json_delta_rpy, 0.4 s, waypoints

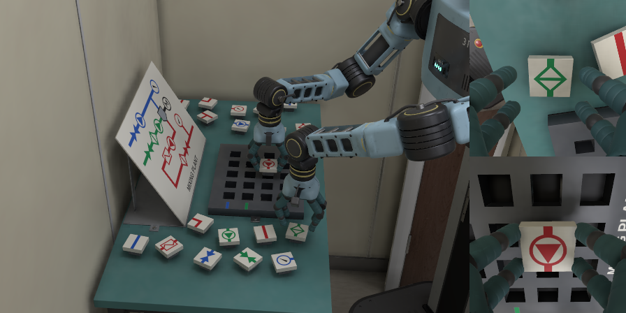R 460 -261 845, 0 0 -100, -92 40 0, 43, tips 19 -29 131, 19 30 131, -19 30 131, -19 -29 131. L 477 -9 848, 0 0 -100, 82 -57 0, 53, tips 19 35 131, 19 -35 131, -19 -35 131, -19 35 131. Base. Camera 983 1032 1808, -26 -79 -56, -95 32 -1

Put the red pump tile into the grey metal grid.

{"right": {"position": {"x": -0.6, "y": 0.5, "z": -25.4}, "rotation": {"roll": 0.1, "pitch": -0.1, "yaw": -0.1}, "grip": 0.25, "thumb": {"thumb_x": 0.0, "thumb_y": 14.9, "thumb_z": -3.8}, "index": {"index_x": 0.0, "index_y": -24.7, "index_z": -7.2}, "middle": {"middle_x": 0.0, "middle_y": -24.6, "middle_z": -7.2}, "ring": {"ring_x": 0.0, "ring_y": 24.1, "ring_z": -7.1}}, "left": {"position": {"x": -0.7, "y": 0.9, "z": 0.3}, "thumb": {"thumb_x": 0.0, "thumb_y": 0.2, "thumb_z": 0.0}, "index": {"index_x": 0.0, "index_y": -1.2, "index_z": -0.1}, "middle": {"middle_x": 0.0, "middle_y": -1.2, "middle_z": -0.1}, "ring": {"ring_x": 0.0, "ring_y": -0.1, "ring_z": 0.8}}}
